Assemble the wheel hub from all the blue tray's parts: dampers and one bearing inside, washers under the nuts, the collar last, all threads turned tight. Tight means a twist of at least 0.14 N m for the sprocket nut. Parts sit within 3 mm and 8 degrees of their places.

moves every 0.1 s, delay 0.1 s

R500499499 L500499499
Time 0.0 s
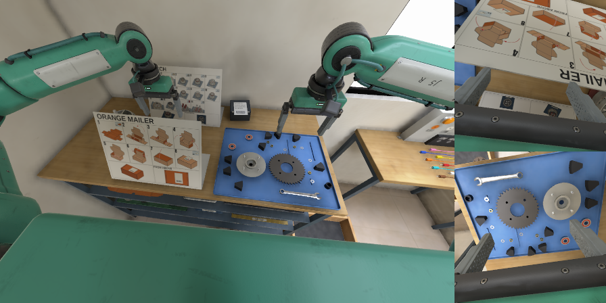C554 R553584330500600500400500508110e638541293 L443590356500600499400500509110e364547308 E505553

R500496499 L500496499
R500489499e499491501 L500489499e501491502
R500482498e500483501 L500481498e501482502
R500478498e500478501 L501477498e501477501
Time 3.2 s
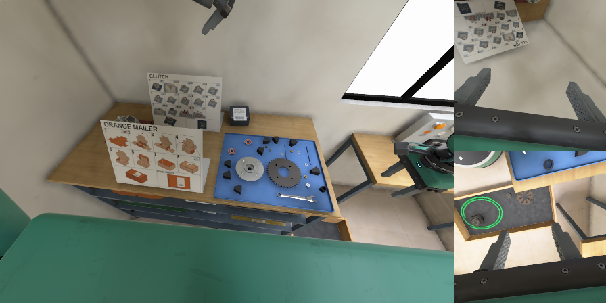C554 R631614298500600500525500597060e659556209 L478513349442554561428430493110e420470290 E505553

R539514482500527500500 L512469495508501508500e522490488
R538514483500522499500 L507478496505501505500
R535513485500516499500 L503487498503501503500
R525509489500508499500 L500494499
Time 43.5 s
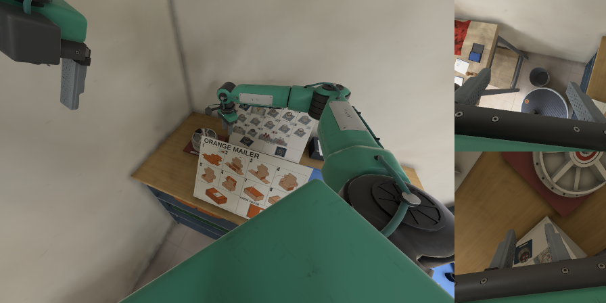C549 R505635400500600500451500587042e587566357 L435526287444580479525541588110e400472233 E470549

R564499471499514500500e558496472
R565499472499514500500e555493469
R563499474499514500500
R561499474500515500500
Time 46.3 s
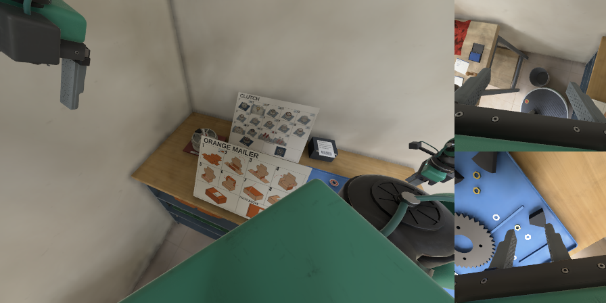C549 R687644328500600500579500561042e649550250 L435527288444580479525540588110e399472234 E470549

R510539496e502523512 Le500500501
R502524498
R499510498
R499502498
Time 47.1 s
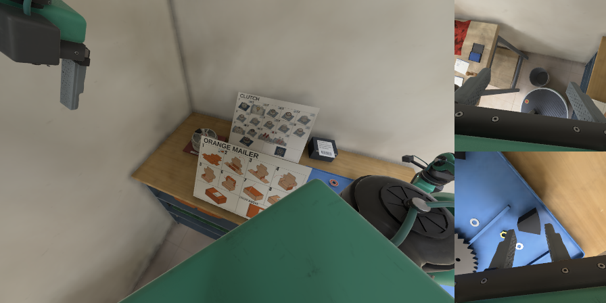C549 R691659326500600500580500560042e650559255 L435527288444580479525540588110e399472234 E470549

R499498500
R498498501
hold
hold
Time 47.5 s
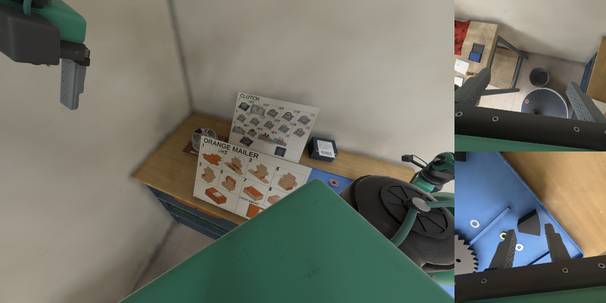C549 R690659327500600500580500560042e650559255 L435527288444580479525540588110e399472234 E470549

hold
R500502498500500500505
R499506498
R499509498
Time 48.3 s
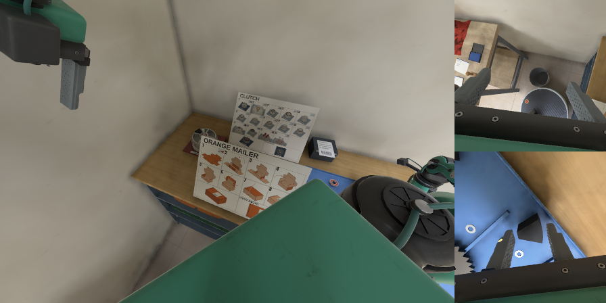C549 R690664326500600500580500560047e650561257 L435527288444580479525541588110e399472234 E470549

hold
hold
hold
hold
R500499499500500500483
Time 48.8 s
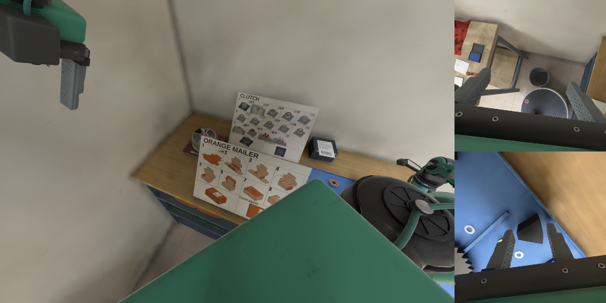C549 R690665326500600500580500560047e650561257 L435527288444580479525540588110e399472234 E470549

hold
hold
R499499499500500500492
R499498499
R499494499
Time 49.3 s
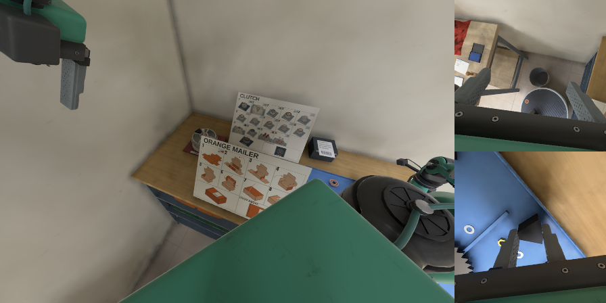C549 R690664326500600500580500560033e650561257 L435527288444580479525540588110e399472234 E470549

R500487498500500500504
R499473498e500490492
R498459499e499483487 Le502500501
R491447503501498500500e498477486
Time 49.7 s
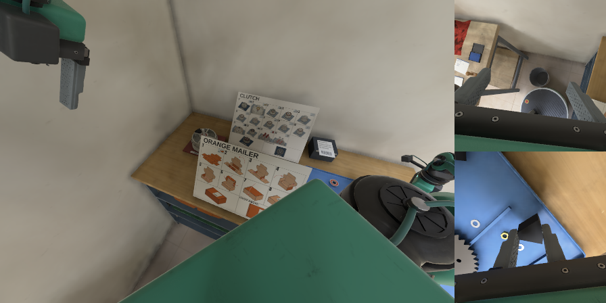C549 R690656326500600500580500560033e650558255 L435526288444580479525541588110e398472234 E470549

R483442506e497472487
R469448512500496501500e497474492
R456459518500494501500e498480498
R446475523500493500500e499486504
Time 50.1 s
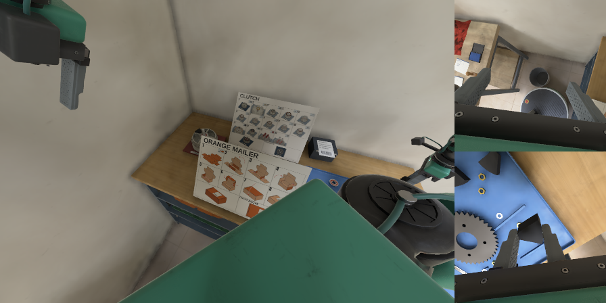C549 R678633332500600500576500565033e648545249 L435527288444580479525540588110e399472234 E470549

R441487525500493500500e500491509
R439495526500493501500e502498518
R439498525500492501500e502499521
R440499525500492501500e503502524
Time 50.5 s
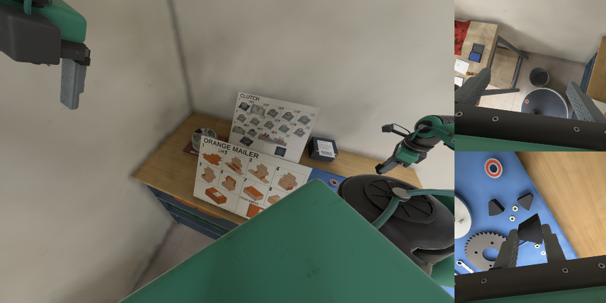C549 R653629343500600500569500573034e649542255 L435526288444580479525541588110e399472234 E470549

R439499525500492501500e503504528
R440499525501493500500e502505532
R439500525500493500500e501506536
R439499525500492501500e499508541
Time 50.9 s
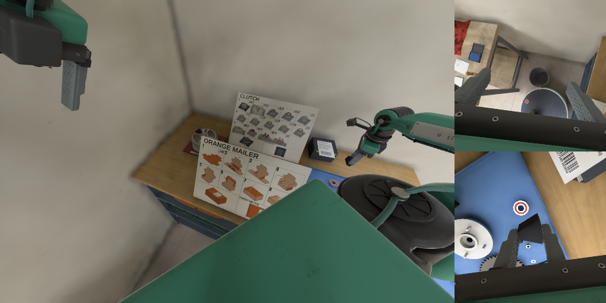C549 R630630352500600500561500579034e650544264 L435527288444580479525540588110e399472234 E470549

R439499525500492501500e497510544
R440499524500492500500e495513546
R440498524501492500500
R440498525501493500500
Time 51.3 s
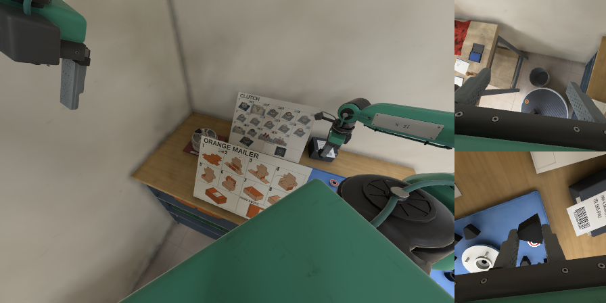C549 R601630365500600500550500586034e647549288 L435527287444580479525540588110e399472234 E470549

R440499524500493500500
R439499525500492500500
R440499525500492501500
R439499525500492501500
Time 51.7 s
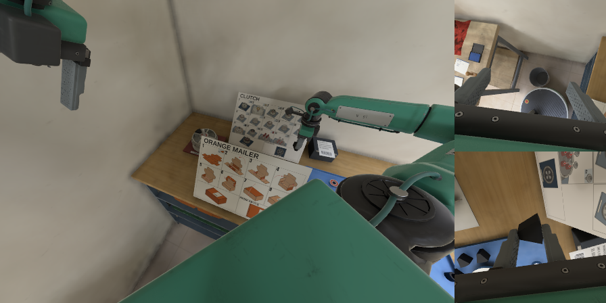C549 R578630374500600500541500591034e642554305 L435527287444580479525540588110e399472234 E470549

R439498524501492500500
R440498524501493500500
R440498525501493500500
R440499525501492500500e456511546
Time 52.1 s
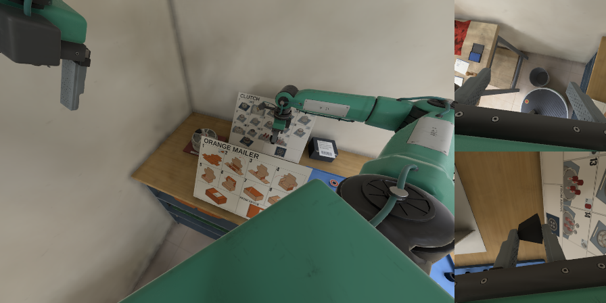C549 R552630385500600500531500595034e629561327 L435527287444580479525540588110e399472233 E470549

R440499524501492500500
R439498525500492500500
R440499524500493500500
R441499524501493501500
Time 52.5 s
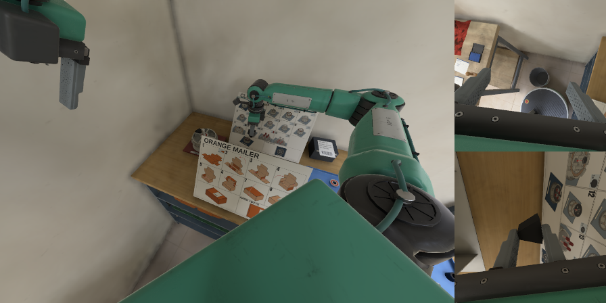C549 R523629398500600499519501598034e603566349 L435526287444580479525541588110e400472233 E470549

R440498524501492500500
R440498525501492500500
R440498525501492500500
R440499525501493500500
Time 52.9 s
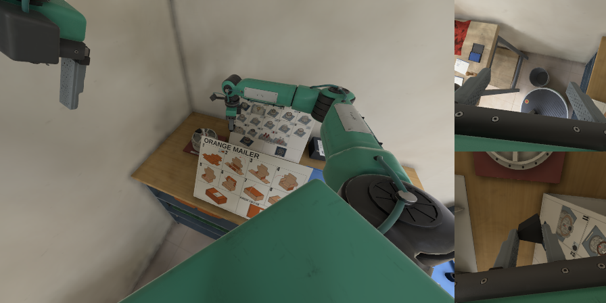C549 R501629407500600499509501600034e584568358 L435526287444580479525540588110e400472233 E470549

R440499525501493500500
R441499525501494501500
R443503524502496501500
R456518518502498500500
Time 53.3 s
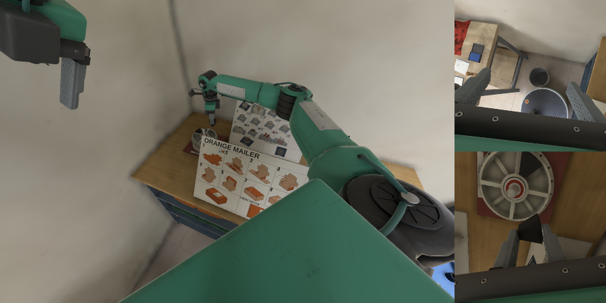C549 R475630418500600499499501600034e555569363 L436526287444580479525541588110e400472233 E470549

R470531512
R487531506
R497522502
R503511500
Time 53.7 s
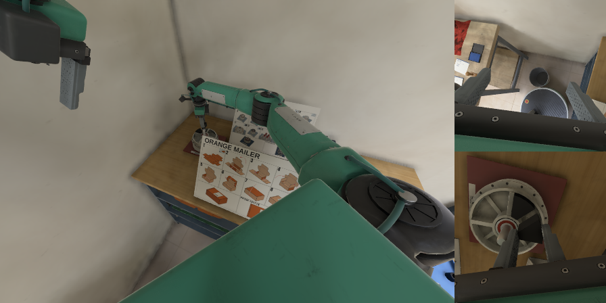C549 R464641423500600500498500600034e534574361 L436526287444580479525540588110e401472233 E470549

hold
hold
hold
hold
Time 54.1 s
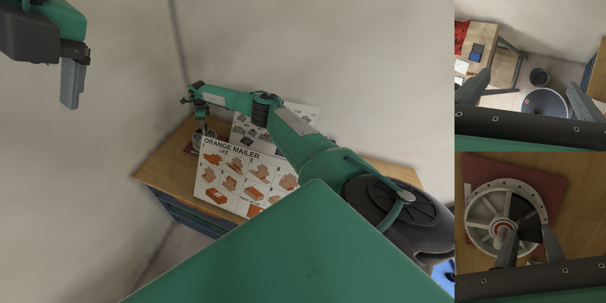C549 R464643423500600500498500600034e533575361 L436526287444580479525540588110e400472233 E470549

hold
R501498498
R501498497
hold
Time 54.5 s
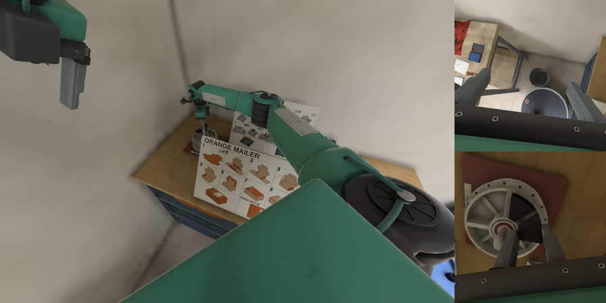C549 R464643423500600500498500600034e534575361 L436526287444580479525540588110e400472233 E470549

hold
R501499498
hold
R501501498
R502504499500499500500
R502508499
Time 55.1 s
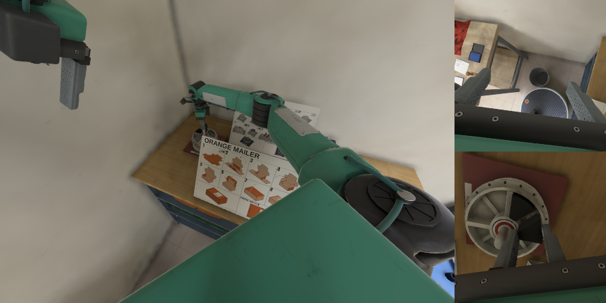C549 R464643423500600500498500600034e534575361 L436526287444580479525540588110e400472233 E470549

R502510498
R502510498
R502509498
R501506498
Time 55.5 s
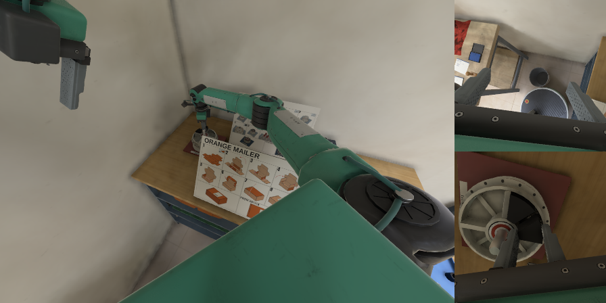C549 R465648423500600500497500600034e534578360 L436526287444580479525540588110e400472233 E470549

R500502498
hold
hold
hold
R500498499500500500510
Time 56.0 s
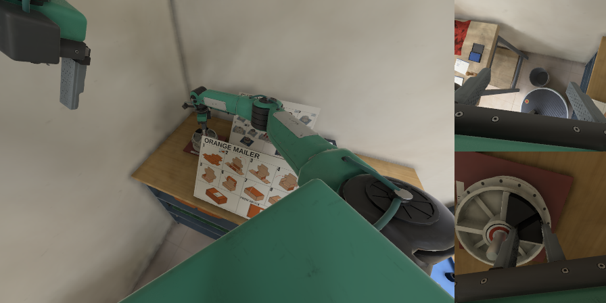C549 R465650423500600500497500600034e534579360 L436526287444580479525540588110e400472233 E470549

R500498499500500500508
hold
hold
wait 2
R500494498
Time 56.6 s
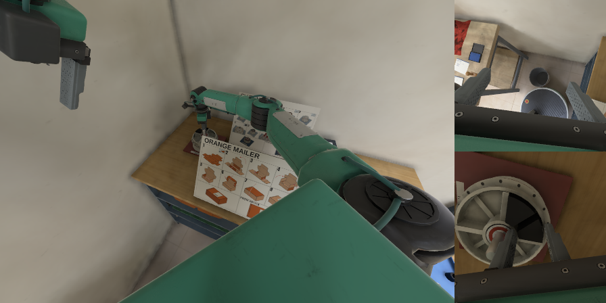C549 R465650423500600500497500600042e533578360 L436526287444580479525540588110e400472233 E470549

R500487498
R505475496
R513462493
R528464487500501500500
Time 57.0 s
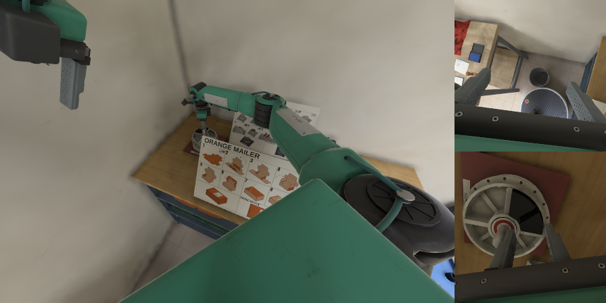C549 R467640421500600500497500600042e540574362 L436526287444580479525540588110e401472233 E470549

R546480479
R560496473e570496499
R564500472499501500500
R562500471499502500500
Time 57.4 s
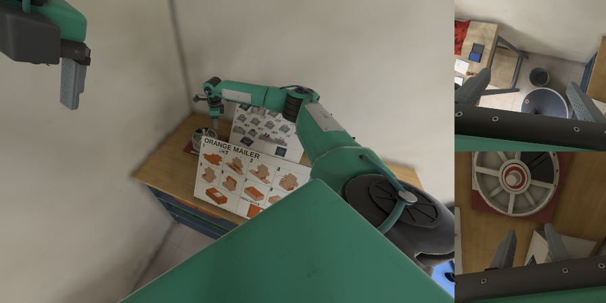C549 R489635412500600501498499600042e568571362 L436527287444580479525540588110e400472233 E470549

R562500471499502500500
R562500471
R562500471499501500500
R563500471499502500500
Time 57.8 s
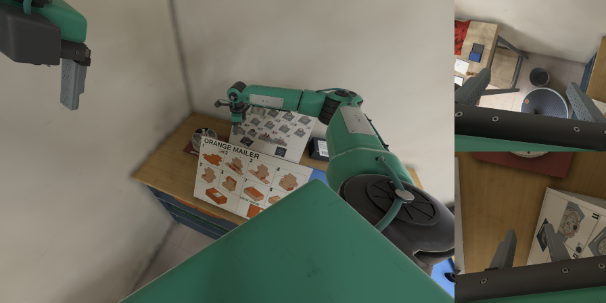C549 R513635402500600501500499600042e590570356 L436527287444580479525541588110e400472233 E470549

R562499472
R562499472499501500500
R562500471499502499500
R561499471
